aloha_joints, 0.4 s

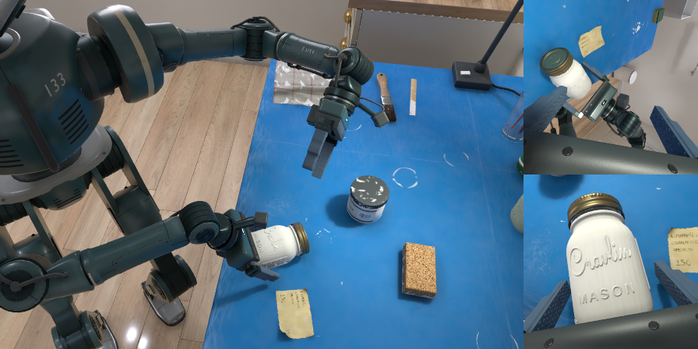R joints 57 -16 -81 67 -132 57 10, 406 283 791, 18 56 -81, 95 -32 -1, 110. L joints -17 69 34 100 -59 81 30, 404 401 983, 39 -73 -57, 27 -50 83, 110. Torso joints 337. Camera 811 -20 1668, -51 37 -77, 59 81 0
[-0.288, 1.206, 0.591, 1.741, -1.032, 1.409, 0.527, 1.00, 0.993, -0.273, -1.415, 1.178, -2.300, 0.996, 0.171, 1.00, 0.337]

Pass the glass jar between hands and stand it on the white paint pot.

[-0.288, 1.206, 0.591, 1.741, -1.032, 1.409, 0.527, 1.00, 0.993, -0.272, -1.415, 1.180, -2.303, 0.997, 0.177, 0.65, 0.337]
